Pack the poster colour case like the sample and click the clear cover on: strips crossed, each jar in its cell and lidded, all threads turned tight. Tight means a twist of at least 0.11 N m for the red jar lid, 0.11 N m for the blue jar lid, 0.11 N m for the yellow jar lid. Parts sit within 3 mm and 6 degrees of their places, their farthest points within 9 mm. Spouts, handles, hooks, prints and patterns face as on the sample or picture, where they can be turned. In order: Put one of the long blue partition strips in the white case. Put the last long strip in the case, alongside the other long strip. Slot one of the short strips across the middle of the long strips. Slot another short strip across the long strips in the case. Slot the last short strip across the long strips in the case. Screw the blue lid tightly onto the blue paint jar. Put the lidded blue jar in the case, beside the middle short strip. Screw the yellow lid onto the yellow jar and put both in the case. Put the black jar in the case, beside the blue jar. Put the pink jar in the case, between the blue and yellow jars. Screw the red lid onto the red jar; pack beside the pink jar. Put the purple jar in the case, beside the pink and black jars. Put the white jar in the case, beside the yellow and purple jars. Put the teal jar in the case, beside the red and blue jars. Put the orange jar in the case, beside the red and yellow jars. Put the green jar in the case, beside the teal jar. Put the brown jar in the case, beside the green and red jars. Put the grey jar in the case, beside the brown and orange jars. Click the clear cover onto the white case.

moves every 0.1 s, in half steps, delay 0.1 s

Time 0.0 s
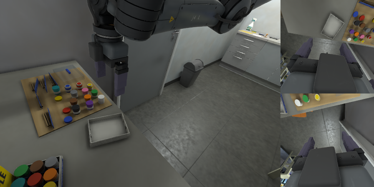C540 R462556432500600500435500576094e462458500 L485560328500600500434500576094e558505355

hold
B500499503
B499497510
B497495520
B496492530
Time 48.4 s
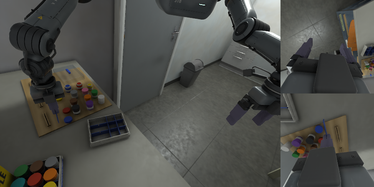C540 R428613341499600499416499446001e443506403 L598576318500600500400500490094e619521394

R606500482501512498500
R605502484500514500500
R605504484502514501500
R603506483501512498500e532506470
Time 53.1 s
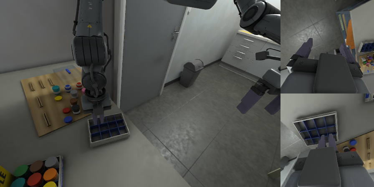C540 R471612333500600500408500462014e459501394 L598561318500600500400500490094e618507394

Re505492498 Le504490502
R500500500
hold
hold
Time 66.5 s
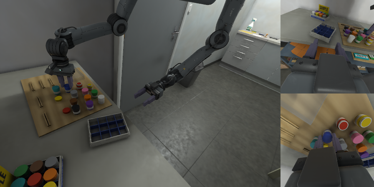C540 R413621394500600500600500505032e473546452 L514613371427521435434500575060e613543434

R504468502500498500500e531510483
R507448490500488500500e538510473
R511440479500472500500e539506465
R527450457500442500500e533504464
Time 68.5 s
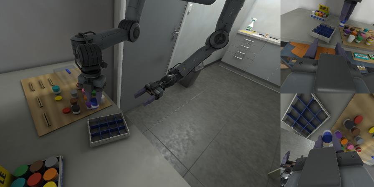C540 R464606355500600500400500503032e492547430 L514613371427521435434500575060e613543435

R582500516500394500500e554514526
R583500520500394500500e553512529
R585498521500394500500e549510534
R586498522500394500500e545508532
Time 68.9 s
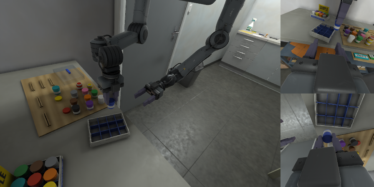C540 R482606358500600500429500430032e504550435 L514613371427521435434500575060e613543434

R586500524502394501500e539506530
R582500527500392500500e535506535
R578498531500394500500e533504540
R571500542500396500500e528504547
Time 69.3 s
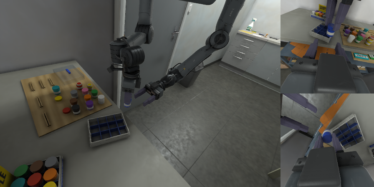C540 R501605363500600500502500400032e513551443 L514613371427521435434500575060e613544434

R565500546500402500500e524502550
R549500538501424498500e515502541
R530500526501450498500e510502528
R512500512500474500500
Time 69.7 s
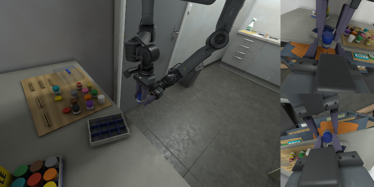C540 R515605372500600500566500425032e517552453 L514613371427521435434500575060e613543434

hold
R500500500
hold
L500500500500500500466
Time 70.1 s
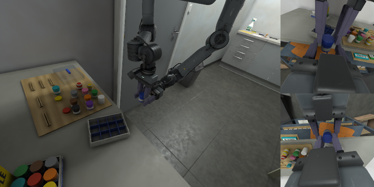C540 R517605374500600500575500433032e518552455 L514613371427521435434500575060e613543434

L503500499
L508500497
hold
hold
hold
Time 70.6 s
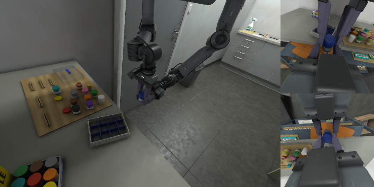C540 R517605374500600500575500433032e518552455 L515613371427521435434500575038e614543434

hold
hold
hold
R500500500502522501500
R500500500502550501500
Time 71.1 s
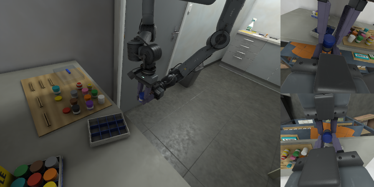C540 R517605374500600500573500432032e518552455 L515613371427521435434500575031e614543434

R500500500500576500500
R499500502500594500500
R499500502500604500500
R500500500500606500500
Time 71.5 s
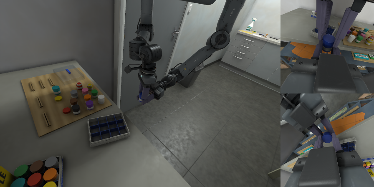C540 R517605374500600500520500402032e515552458 L515613371426521436434500575031e614543434

R500500500502604501500
R500500500502604501500
R499500502500604500500
R499500502500604500500
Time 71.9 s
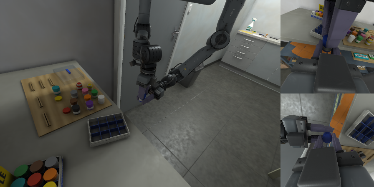C540 R517606374500600500444500417032e511553461 L515613371426521435434500575031e614544434

R499502502502604501500
R500502500502604501500
R500500500500606500500
R499500502500606500500
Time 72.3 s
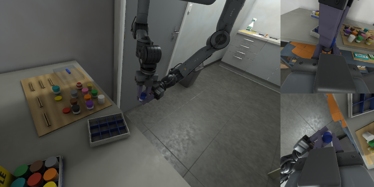C540 R517606374500600500401500483032e507553463 L515613371426521435434500575031e614544434

R499500502502604501500
R500500500502604501500
R500500500502606501500
R499500502500604500500
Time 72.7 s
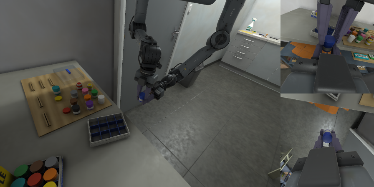C540 R517606374500600500419500559032e503553463 L515613371427521435434500575031e614544434

R499500502500604500500
R500502500502604501500
R500500500502604501500
R500500500502604501500
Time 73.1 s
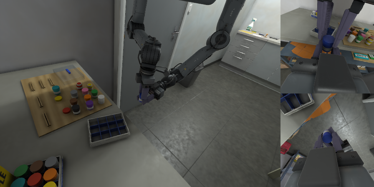C540 R517606374500600500486500599032e500553461 L515613371427521435434500575031e614544434

R499500502502596501500
R500500500500586500500
R500500500499574502500
R500500500500564500500
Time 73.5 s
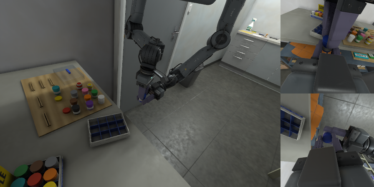C540 R517606374500600500552500586033e497552458 L515613371426521436435500576032e614543434

R500500500500552500500
R500500500500540500500
R500500500500524500500
hold
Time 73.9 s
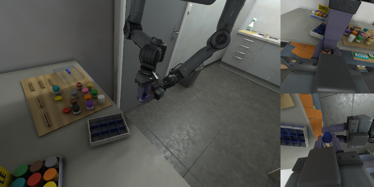C540 R517606374500600500577500563032e495552455 L515613371426521436435500576031e614543434

R500500500
hold
R500500500500500500513
hold
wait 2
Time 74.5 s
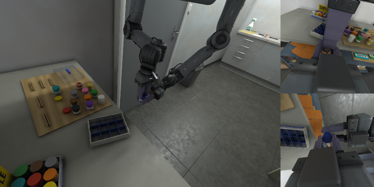C540 R517606374500600500578500563036e495552455 L515613371426521436434500575031e614543434

hold
hold
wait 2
R500500500500484500500
R500500500500466500500
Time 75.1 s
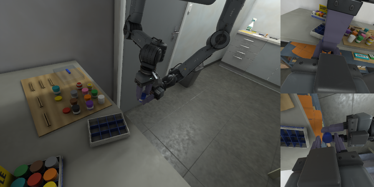C540 R517606374500600500578500562045e495552455 L515613371427521435434500575031e614544434

R500500500500440500500
R500500500500418500500
R500500500500406500500
R500500500500402500500
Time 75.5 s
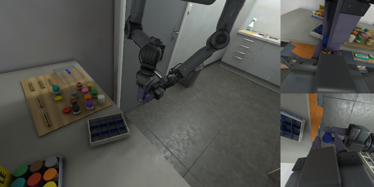C540 R517606374500600500545500589045e497552458 L515613371427521435434500575031e614543434

R500500500500402500500
R500500500500402500500
R500500500500404500500
R500500500500410500500
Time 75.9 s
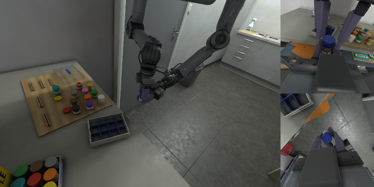C540 R517606374500600500471500596045e499553461 L515613371427521435434500575031e614543434

R500500500500432500500
R500500500500456500500
R498500499500478500500
hold
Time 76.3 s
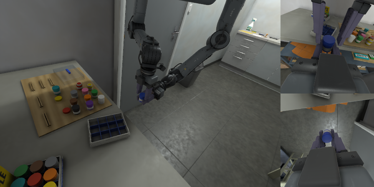C540 R517606374500600500427500568045e501553462 L515613371427521435434500575031e614543434

hold
R500500500500502500460
R500500500500500500460
R500500500500500500460
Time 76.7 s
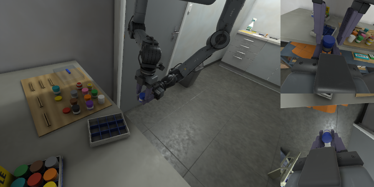C540 R517606374500600500425500566045e501553463 L515613371427521435434500575031e614544434

hold
R500500500500500500466
hold
hold
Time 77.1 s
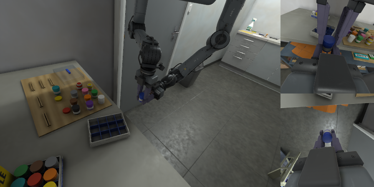C540 R517606374500600500425500566033e501553463 L515613371427521435434500575031e614543434

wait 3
R500500500500524500500
R500500500500548500500
R500500500500566500500
R500500500500576500500
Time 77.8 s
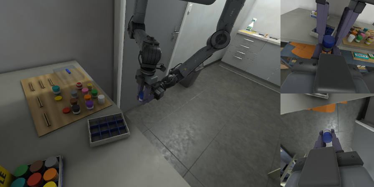C540 R517606374500600500437500577032e501553462 L515613371426521436435500576032e614543434

R499500502500578500500
R499500502500578500500e495500496
R500500500500580500500
R500500500500580500500
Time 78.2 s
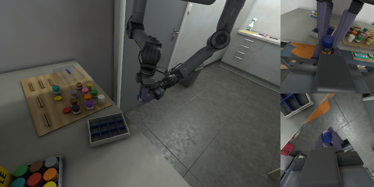C540 R517606374500600500488500599032e499553461 L515613371426521436435500576032e614543434

R498500499500582500500
R500500500500580500500
R500500500500572500500
R499500502500562500500
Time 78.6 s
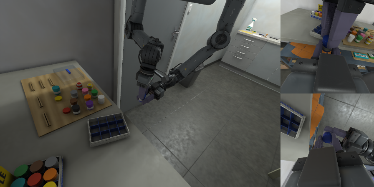C540 R517606374500600500546500589032e497552458 L515613371426521436435500576032e614543434

R500500500500552500500
R500500500500540500500
R500500500500524500500
hold
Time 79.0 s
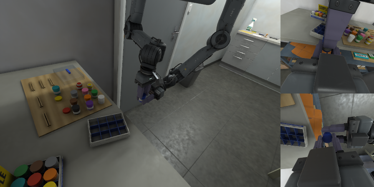C540 R517606374500600500576500565032e496552456 L515613371426521436435500576031e614543434

hold
L501500498500498500529
hold
hold
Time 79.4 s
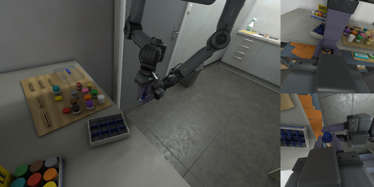C540 R517606374500600500578500563033e496552456 L515613371426521436435500576031e614543434

hold
hold
hold
hold
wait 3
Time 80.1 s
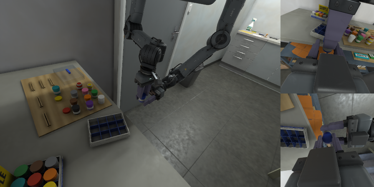C540 R517606374500600500578500562033e496552456 L515613370426521436434500576056e614543434

hold
hold
R488500488500494500500
R474500476500490500500
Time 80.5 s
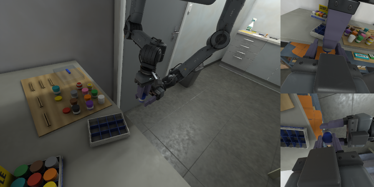C540 R517606374500600500578500563033e496552456 L515613371426521436434500575060e614543434

R454500454500482500500
R441502435500476500500
R438508421500472500500
R444512413497472501500
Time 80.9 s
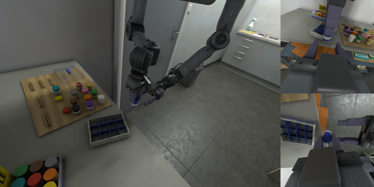C540 R506607362500600501568499574033e499552449 L515613371426521436434500575060e614543434

R449516411497472501500 L500500500
R452518410499472502500
R454518409500472500500
R457516414498474499500
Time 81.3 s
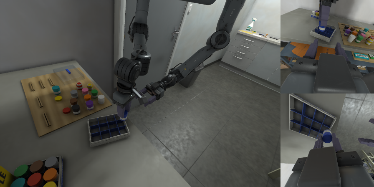C540 R495611343500600501550499586033e504548432 L515613371426521436434500575060e614543434

R469514436497480501500
R479512463499488502500
R489510484
R496506494
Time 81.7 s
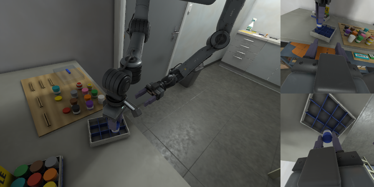C540 R489614331500600501538499592033e504542417 L515613371426521436434500575060e614543434

hold
hold
hold
R499514502
R497526501
